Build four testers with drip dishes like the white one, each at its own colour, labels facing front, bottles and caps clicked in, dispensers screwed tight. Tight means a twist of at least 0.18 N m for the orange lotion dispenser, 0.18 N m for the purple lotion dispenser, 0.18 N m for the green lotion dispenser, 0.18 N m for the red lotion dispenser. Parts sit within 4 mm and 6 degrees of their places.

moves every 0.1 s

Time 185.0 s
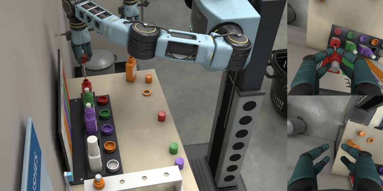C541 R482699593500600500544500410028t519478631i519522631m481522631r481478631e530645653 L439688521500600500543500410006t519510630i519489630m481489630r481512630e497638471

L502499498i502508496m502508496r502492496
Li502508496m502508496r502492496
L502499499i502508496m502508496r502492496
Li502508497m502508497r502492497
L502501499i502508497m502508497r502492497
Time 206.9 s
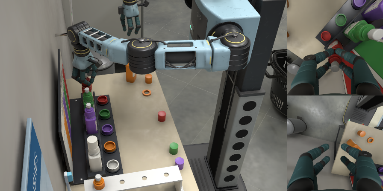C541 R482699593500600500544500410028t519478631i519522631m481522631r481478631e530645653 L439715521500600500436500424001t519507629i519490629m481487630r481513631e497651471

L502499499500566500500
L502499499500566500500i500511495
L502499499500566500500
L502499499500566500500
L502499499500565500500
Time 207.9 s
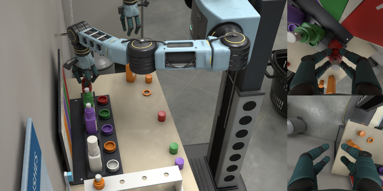C541 R482699593500600500544500410028t519478631i519522631m481522631r481478631e530645653 L439715521500600500424500565016t519517631i519485630m481483630r481517631e497651471

L502499499500450500500t500504500i500493500m500495500r500505500
L501500499500439501500i500498500
L501500499500435501500t500496500i500504500m500504500r500497500
L501499499500434500500t500495500r500495500
L502499499500434500500t500499500i500501500m500501500r500498500
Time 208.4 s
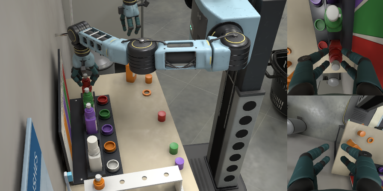C541 R482699593500600500544500410028t519478631i519522631m481522631r481478631e530645653 L439715521500600500403500477027t519521631i519478631m481479631r481522631e497651471

L502499499500434500500t500496499i500507498m500507498r500493498
L502499499500434500500t500499500i500502500m500502500r500498500
L501499499500434500500t500494499i500508498m500508498r500492498
L501499499500434500500t500500501i500499501m500498501r500501501
L501500499500434501500m500498501r500502501
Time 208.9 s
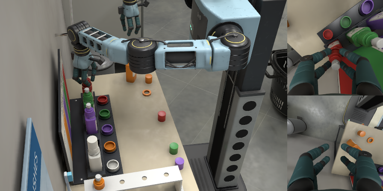C541 R482699593500600500544500410028t519478631i519522631m481522631r481478631e530645653 L439715521500600500471500404017t519517630i519484630m481484630r481515630e497651471

L502500499500435501500t500498500i500501501m500501501r500499501
L502500499500446500500t500495500i500504501m500504501r500496501
L502499499500459500500r500495500
L501499499500476500500t500495500i500505500m500505500r500495500
Lt500499500i500502499m500503499r500497499
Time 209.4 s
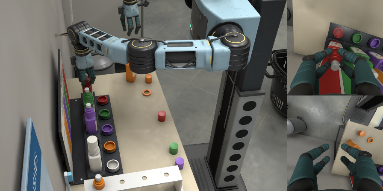C541 R482699593500600500544500410028t519478631i519522631m481522631r481478631e530645653 L439715521500600499546499411012t519513631i519486632m481485632r481514631e497651471

Lt500495498i500508497m500509496r500492497
Lt500493497i500511495m500513495r500488495
Lm500512495r500489495
L502499499
L502499499500507500500
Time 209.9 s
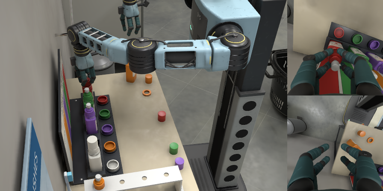C541 R482699593500600500544500410028t519478631i519522631m481522631r481478631e530645653 L439715521500600499548499412007t519512630i519488630m481487631r481512631e497651471

L502499499500518500500
L502499499500535500500
L502499499501551500500
L501499499501561500500
L501499499500565500500t499494497i500511495m500512494r500487494
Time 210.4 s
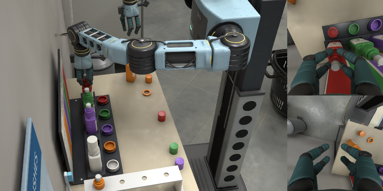C541 R482699593500600500544500410028t519478631i519522631m481522631r481478631e530645653 L439715521500600500492500400007t519511630i519488630m481488631r481512631e497651471

L502499500500566500500t499493497i500513495m500514494r500486494
L502499500500566500500t499497498i500509496m500509496r500489495
L502498499500566500500t499497499i500509496
L502499499500498500500t499497499i500510496m500507497r500488495
hold
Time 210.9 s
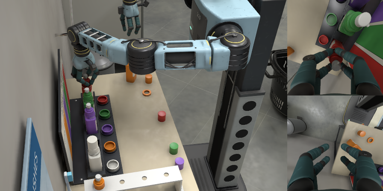C541 R482699593500600500544500410028t519478631i519522631m481522631r481478631e530645653 L439715521500600500422500438002t521507629i519489630m481495628r481511630e497651471

hold
hold
hold
L501498499500508501500t497499499i500508496m500503498r500492496
L501497499501516501500i500508497r500492497
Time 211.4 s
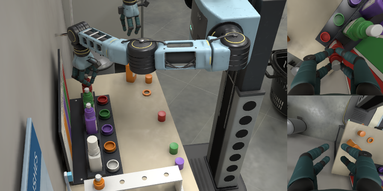C541 R482699593500600500544500410028t519478631i519522631m481522631r481478631e530645653 L439715521500600500437500423002t521508629i519489630m481494628r481510630e497651471

L501497499501521501500
L502497500500522500500
L502498500500522500500t498498499i500510496m500505498r500490496
L501498500500521500500t498497499i500512495m500505497r500488495
L502499499500494500500i500513494m500505497r500487494
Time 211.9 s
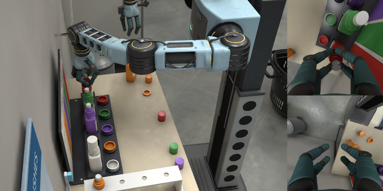C541 R482699593500600500544500410028t519478631i519522631m481522631r481478631e530645653 L439715521500600500414500449001t522506628i519488630m481497627r481511630e497651471

hold
hold
hold
hold
L501499499501496501500t497494497i500516492m500509495r500485492
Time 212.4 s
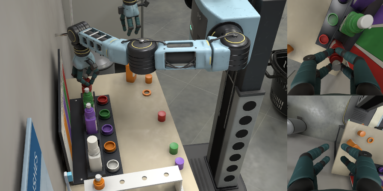C541 R482699593500600500544500410028t519478631i519522631m481522631r481478631e530645653 L439715521500600500421500439002t522507629i519489630m481496627r481509629e497651471

L501499499501492501500t498491495i500521489m500514492r500480489
L501499499501490501500t498498498i500511494m500504497r500490495
L502498499500492500500t498514502i500491501m500484503r500511501
L502499499500495500500t498526503i500477502m500470504r500526502
Lt498528503i500474502m500468504r500528502
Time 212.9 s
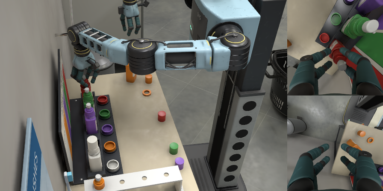C541 R482699593500600500544500410028t519478631i519522631m481522631r481478631e530645653 L439715521500600500429500430029t521523630i519478631m481479631r481522631e497651470

L501501499t497524501i500481501m500478501r500525500
Lt497516499i500491500m500490500r500518499
L501501499500505500500t498504500m500497500r500507500
L501501499500510500500t500496500r500498500
L502501499500519500500r500495501
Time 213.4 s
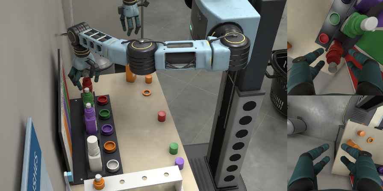C541 R482699593500600500544500410028t519478631i519522631m481522631r481478631e530645653 L439716521500600500424500435057t518538631i519465631m481464631r481539631e497652471

L502502499500527501500t500496500r500495500
L501502499500532501500t500498500
L501502499500533500500
L501502499500527500500t500499500
L501502499500519500500
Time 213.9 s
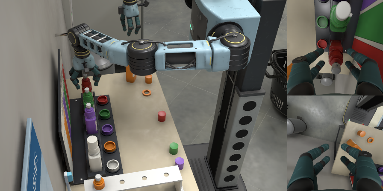C541 R482699593500600500544500410028t519478631i519522631m481522631r481478631e530645653 L439717521500600500403500476054t519535631i519465631m481464631r481535631e497652471

L501507499
L501513499i500501500m500501500
L501516500t500491499i500513498m500513498r500487499
L501514500t500495500i500505500m500505500r500495500
L501509499t500488500i500512500m500512500r500488500
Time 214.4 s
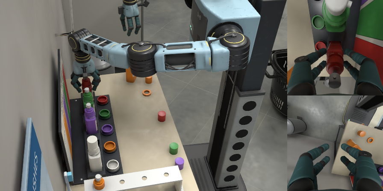C541 R482699593500600500544500410028t519478631i519522631m481522631r481478631e530645653 L439722521500600500402500481042t519530631i519472631m481471631r481529631e497655472

L502504499t500493500i500505500m500505500r500495500
Lt500488497i500518495m500519495r500482495
Lt500480493i500533486m500532486r500469487
Lt500472487i500543475m500543475r500458476
Li500542476m500541476r500459477
hold
L501500499
L501502499
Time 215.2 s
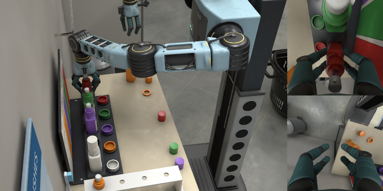C541 R482699593500600500544500410028t519478631i519522631m481522631r481478631e530645653 L439724521500600500402500481032t519524630i519476630m481476630r481523630e497655472

L501503499
L502506499t499473487i500543474m500542475r500458475
L501508499500501500500t499471486i500545472m500543473r500457473
L501510499
L501512499
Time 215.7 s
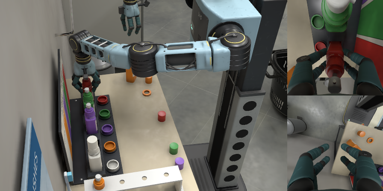C541 R483699593500600500544500410028t519478631i519522631m481522631r481478631e530645653 L439724521500600500402500481031t519524629i519476630m481477630r481523630e497656473

L501514498500500500500
L501516499
L501518499
L499501499
L500501499t500471487i500543474
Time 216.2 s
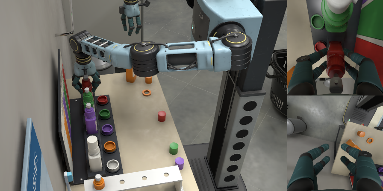C541 R483699593499600500544500410028t519478631i519522631m481522631r481478631e530645653 L439724521499600500402499481031t519525629i519477630m481477630r481524630e497656474

R498500499
hold
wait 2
L501502499t499476491i500537481m500536481r500463481
Lt500490497i500515495m500515495r500485495
Lt500501500i500499500m500499500r500501500
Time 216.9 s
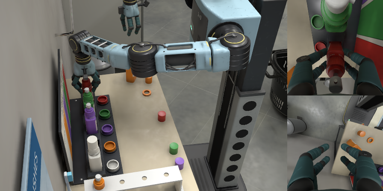C541 R482699593500600500544500410028t519478631i519522631m481522631r481478631e530645653 L439724521500600500402500481032t519525629i519476630m481477630r481524630e497656473

Lt500503500i500497500m500497500r500503500
L501501499t500504500i500497500m500497500r500504500
L501499499
L501493499
L502485499t500499500
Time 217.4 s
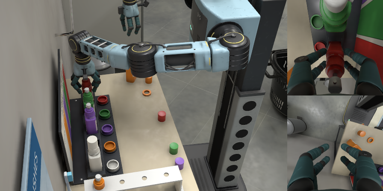C541 R482699593500600500544500410028t519478631i519522631m481522631r481478631e530645653 L439724521500600500402500481041t519529629i519472630m481473630r481528630e497656472

L502474499t500499500
L502465499
L502458498t500501501i500498501m500497501r500502501
L504456498t500502501i500497501m500496501
L513460496t500503501i500497501r500502501
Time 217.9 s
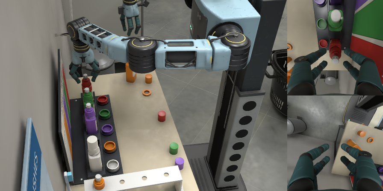C541 R482699593500600500544500410028t519478631i519522631m481522631r481478631e530645653 L439711521499600500402499481041t519529630i519471630m481472630r481529630e496648469

L523466493t499496501i500504500m500504500r500496500
L540478488t499496501i500505500
L553489484t500496500r500495500
L563501481t500495500i500505500m500504500r500496500
L567510481m500504500r500496500
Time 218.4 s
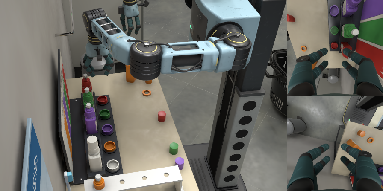C541 R482699593500600500544500410028t519478631i519522631m481522631r481478631e530645653 L457699516498600500402498481034t519525631i519475631m481475631r481526631e499643451

L569519481t500497499i500505499m500505499r500495499
L569525481t500487496i500520493m500520494r500480494
L569530480t500495499i500507499m500506499r500494499
L570534480t500489496i500517494m500516494r500484494
L570536481t500507502i500490503m500491503r500509503
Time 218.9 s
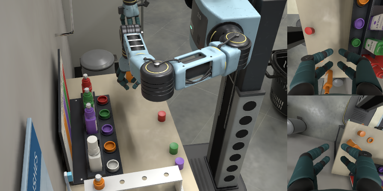C541 R482699593500600500544500410028t519478631i519522631m481522631r481478631e530645653 L484709508498600500402498481012t519515629i519488628m481487628r481513628e507647433

L568538481m500490503
L563537483e515516483
L555537485
L539534490
L523531494
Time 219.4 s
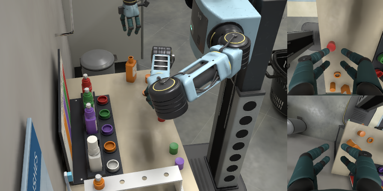C541 R482699593500600500544500410028t519478631i519522631m481522631r481478631e530645653 L513727500499600500402499481027t519522631i519479631m481479631r481522631e514655425

L510524497
L504516498
L502508499
hold
L501501500
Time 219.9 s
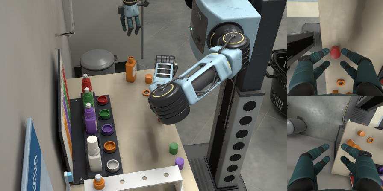C541 R482699593500600500544500410028t519478631i519522631m481522631r481478631e530645653 L515734499500600500402500481028t519522631i519478631m481478631r481522631e514659425

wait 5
L500500500
hold
hold
L501499500
hold
hold
L502508499
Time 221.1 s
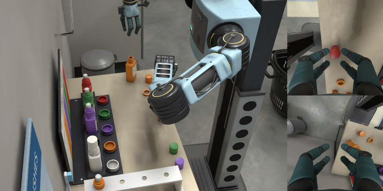C541 R482699593500600500544500410028t519478631i519522631m481522631r481478631e530645653 L515735499500600500402500481028t519522631i519478631m481478631r481522631e514659426

L502516499t500497500i500503500m500503500r500497500
L502521499t500498500i500504499m500505499r500495499
L501520499t500497500i500504500m500504500r500496500
L501514500t500494500i500505500m500505500r500495500
L501507500500499500500t500497499i500504499m500504499r500495499
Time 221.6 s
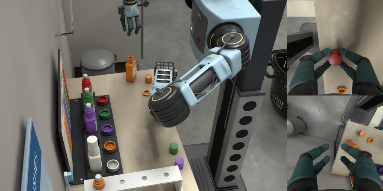C541 R482699593500600500544500410028t519478631i519522631m481522631r481478631e530645653 L515742499500600500402500481020t519518631i519482630m481483631r481517631e515663427

Lt500497500i500503500m500503500r500497500
Lt500497501i500503501m500504501r500496501
Lm500503501r500497501
Lt500496501i500503501m500504501r500496501
Lt500498499i500502499m500502499r500497499
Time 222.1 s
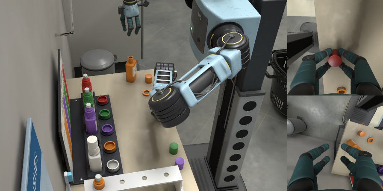C541 R482699593500600500544500410028t519478631i519522631m481522631r481478631e530645653 L515743499500600500402500481012t519514632i519486631m481487631r481513632e515664427

Lt500496498i500508497m500507497r500493497
L501495499t500493496i500512494m500512494r500488494
L500487499i500513494m500512494
L497478501m500511495e497486499
L492472502500499500500i500511495m500507497r500493497
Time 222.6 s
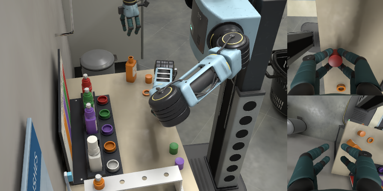C541 R482699593500600500544500410028t519478631i519522631m481522631r481478631e530645653 L515739499500600500402500480009t519513630i519488630m481491629r481509630e514662426

L478468506500496500500i500510496
L463465510500492500500
L448463514500490500500
L440462517500488500500
L436461518500487500500
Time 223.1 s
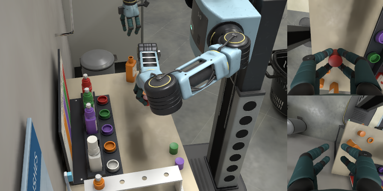C541 R482699593500600500544500410028t519478631i519522631m481522631r481478631e530645653 L497723504500600500405500469009t519513630i519488630m481491629r481509630e509654430

L435461518500487501500
L434462518500487501500
L434464518500487501500e481483535
L434466517500487501500
L435469517500487501500
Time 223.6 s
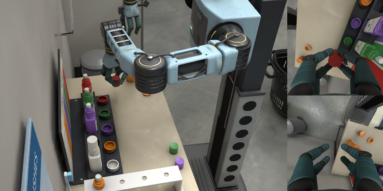C541 R482699593500600500544500410028t519478631i519522631m481522631r481478631e530645653 L466706513501600500413501450009t519513630i519488630m481491629r481509630e501646445

L436475517500487502500
L439480516500487502500t499493497i500511495m500506498
L450489512500490502500
L464497508500492502500
L480507504
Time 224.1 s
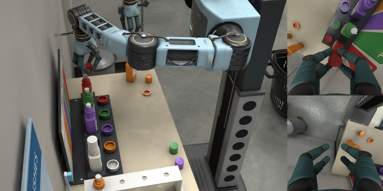C541 R482699593500600500544500410028t519478631i519522631m481522631r481478631e530645653 L441698521502600500423502436009t519512630i519488630m481490630r481509630e497644468

L491515501
L498521498
L500521498
L501515498
L501508499
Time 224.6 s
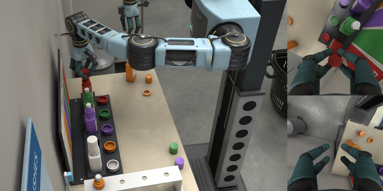C541 R482699593500600500544500410028t519478631i519522631m481522631r481478631e530645653 L439706521501600500424500435009t519512630i519488630m481490630r481509630e496647471

hold
hold
hold
hold
L502499499
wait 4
L501501499
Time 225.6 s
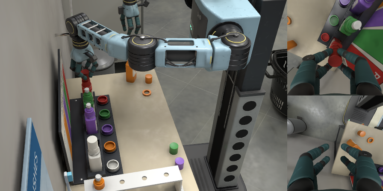C541 R482699593500600500544500410028t519478631i519522631m481522631r481478631e530645653 L439707521500600500424500434009t519512630i519488630m481490630r481509630e496648470

L501503499
L502504499
L502503499
L502503499
hold
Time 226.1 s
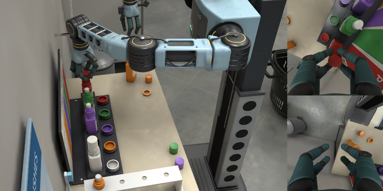C541 R482699593500600500544500410028t519478631i519522631m481522631r481478631e530645653 L439708521500600500424500435009t519512630i519488630m481490630r481509630e496648470

L501501499i501512495m501507497r501494498
hold
hold
L502500499
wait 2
Lt500497499i500506498m500503499r500497499
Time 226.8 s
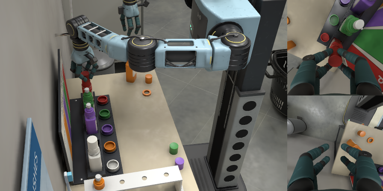C541 R482699593500600500544500410028t519478631i519522631m481522631r481478631e530645653 L439709521500600500424500435009t519512630i519488630m481490630r481509630e497649471

L501500499t501500500i500499500m500500501r500499500
L501501499t500502500i500498500m500498500r500502500
Lt500504500i500496500m500496500r500504500
L502502498t499511500i500490500m500487500r500514500
L502502498t499526500i500474500m500471500r500530500
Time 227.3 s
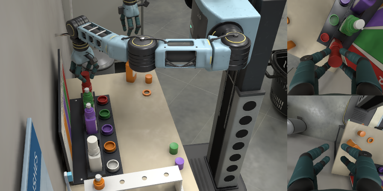C541 R482699593500600500544500410028t519478631i519522631m481522631r481478631e530645653 L439709521500600500424500435024t519521630i519480631m481482630r481518630e497649471

L502504498t499521500i500479500m500476500
L502505499t500512500i500486500m500485500r500516500
L502507500i500496500r500505500
L502507500
L502507499r500499500
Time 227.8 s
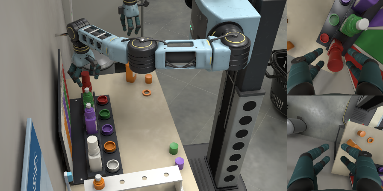C541 R482699593500600500544500410028t519478631i519522631m481522631r481478631e530645653 L439712521500600500424500435058t519537631i519463631m481463631r481538631e497650471

L501507498
L501508498
L502508499
L502507500
L501508500
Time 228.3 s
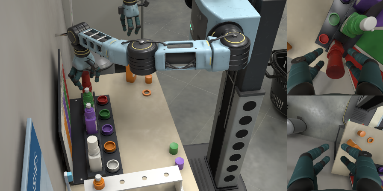C541 R482699593500600500544500410028t519478631i519522631m481522631r481478631e530645653 L439716521500600500424500435058t519537631i519463631m481463631r481537631e497652471

L501511499
L501515499
L502517498
L502517499
L501515499
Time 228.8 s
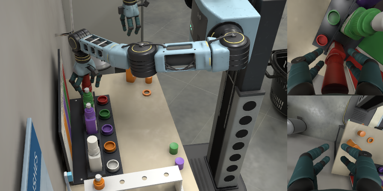C541 R482699593500600500544500410028t519478631i519522631m481522631r481478631e530645653 L439723521500600500424500434058t519537631i519463631m481463631r481537631e497655472

L502513499
L502511499
L501510499
L501510499
L501512499
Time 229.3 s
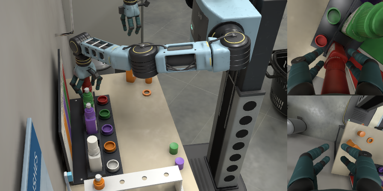C541 R483699593499600500544500410028t519478631i519522631m481522631r481478631e530645653 L439726521500600500424500434058t519537631i519463631m481463631r481537631e497657473

L501514499
L501515498
L502515499
hold
hold
hold
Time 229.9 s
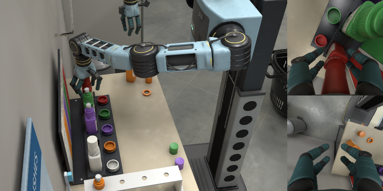C541 R483699593499600500544500410028t519478631i519522631m481522631r481478631e529645652 L439727521500600500424500434058t519537631i519463631m481463631r481537631e498658474

L501516498
hold
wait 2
L501517499
L501518499
hold
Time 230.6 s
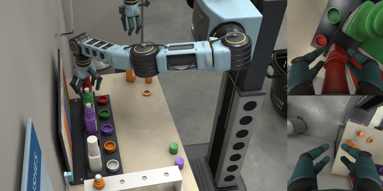C541 R483699593499600500544500410028t519478631i519522631m481522631r481478631e529645653 L439727521500600500424500434058t519537631i519463631m481463631r481537631e498658475

hold
L502512498
L502505498
L501500498
L501495499
L502489499
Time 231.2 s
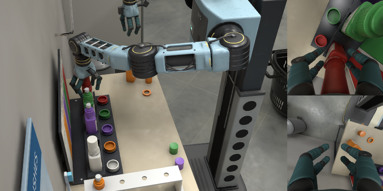C541 R482699593500600500544500410028t519478631i519522631m481522631r481478631e529645653 L439726521500600500424500435058t519537631i519463631m481463631r481537631e497657473

L502484499
L502474499
L502466499
L502458498
L503455496
